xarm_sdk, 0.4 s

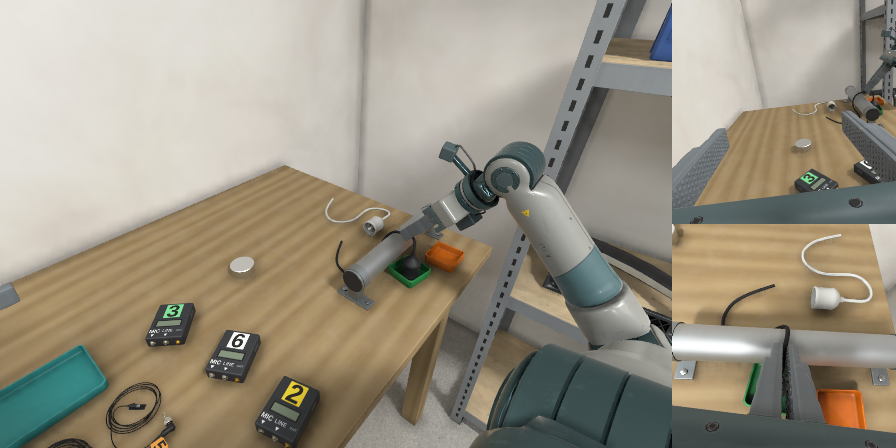R 443 -593 906, 64 0 -77, 0 -100 0, 5. L 648 28 1044, 21 -97 -7, -98 -21 -1, 128. Camera 118 -63 1330, 60 -58 -56, -69 -72 0
right.set_servo_cartesian([442.6, -592.8, 905.5, 179.8, -39.6, 0.3])
right.set_gripper_position(33)
left.set_servo_cartesian([647.8, 28.4, 1043.6, -168.3, -85.8, -89.5])
left.set_gripper_position(850)

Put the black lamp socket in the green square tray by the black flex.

right.set_servo_cartesian([442.9, -592.8, 905.3, 179.8, -39.6, 0.3])
right.set_gripper_position(265)
left.set_servo_cartesian([647.7, 28.2, 1043.6, -167.6, -85.8, -90.3])
